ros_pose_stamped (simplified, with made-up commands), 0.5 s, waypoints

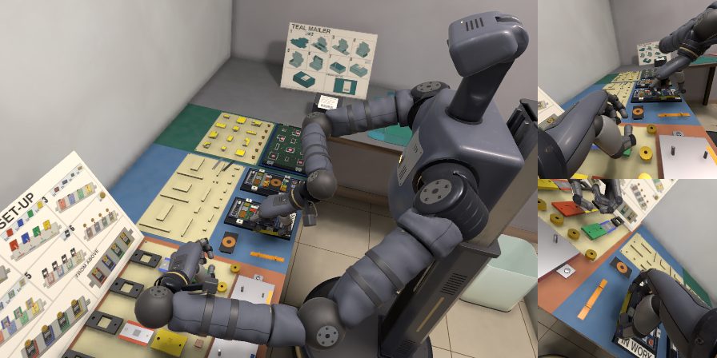R 421 139 33, 2 -2 -100, 99 11 2, 29, tips 15 17 108, 16 77 109, 6 44 64, -10 43 57, -22 42 51. L 520 309 69, -34 -53 -78, -43 82 -38, 4, tips 18 -34 107, 18 -61 108, 6 -43 73, -10 -40 66, -21 -39 59. Base. Camera 330 800 790, 13 -75 -65, -96 -25 10
right_pose: {position: {x: 0.4207, y: 0.1388, z: 0.0332}, orientation: {x: 0.668, y: 0.744, z: -0.001, w: 0.014}}
right_gripper: {position: 0.0287}
right_thumb: {thumb_x: 0.0154, thumb_y: 0.0169, thumb_z: 0.1084}
right_index: {index_x: 0.0158, index_y: 0.0768, index_z: 0.1092}
right_middle: {middle_x: 0.0064, middle_y: 0.0445, middle_z: 0.0638}
right_ring: {ring_x: -0.0101, ring_y: 0.0428, ring_z: 0.0565}
right_little: {little_x: -0.0218, little_y: 0.0419, little_z: 0.0512}
left_pose: {position: {x: 0.5199, y: 0.3094, z: 0.0692}, orientation: {x: 0.170, y: -0.927, z: 0.246, w: 0.227}}
left_gripper: {position: 0.0036}
left_thumb: {thumb_x: 0.0175, thumb_y: -0.0336, thumb_z: 0.1065}
left_index: {index_x: 0.0180, index_y: -0.0613, index_z: 0.1078}
left_middle: {middle_x: 0.0061, middle_y: -0.0430, middle_z: 0.0734}
left_ring: {ring_x: -0.0098, ring_y: -0.0404, ring_z: 0.0661}
left_little: {little_x: -0.0215, little_y: -0.0394, little_z: 0.0594}
base: {forward: 0.0000, left: 0.0000, turn_left: 0.000}

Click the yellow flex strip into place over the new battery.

right_pose: {position: {x: 0.4537, y: 0.0686, z: 0.0256}, orientation: {x: 0.701, y: 0.713, z: 0.000, w: 0.013}}
right_gripper: {position: 0.0269}
right_thumb: {thumb_x: 0.0154, thumb_y: 0.0180, thumb_z: 0.1079}
right_index: {index_x: 0.0158, index_y: 0.0754, index_z: 0.1088}
right_middle: {middle_x: 0.0063, middle_y: 0.0445, middle_z: 0.0654}
right_ring: {ring_x: -0.0100, ring_y: 0.0418, ring_z: 0.0587}
right_little: {little_x: -0.0217, little_y: 0.0407, little_z: 0.0534}
left_pose: {position: {x: 0.5197, y: 0.3085, z: 0.0691}, orientation: {x: 0.170, y: -0.927, z: 0.245, w: 0.227}}
left_thumb: {thumb_x: 0.0176, thumb_y: -0.0336, thumb_z: 0.1064}
left_index: {index_x: 0.0178, index_y: -0.0610, index_z: 0.1078}
left_middle: {middle_x: 0.0058, middle_y: -0.0435, middle_z: 0.0729}
left_ring: {ring_x: -0.0098, ring_y: -0.0401, ring_z: 0.0658}
left_little: {little_x: -0.0208, little_y: -0.0396, little_z: 0.0581}
base: {forward: 0.0000, left: 0.0000, turn_left: 0.001}
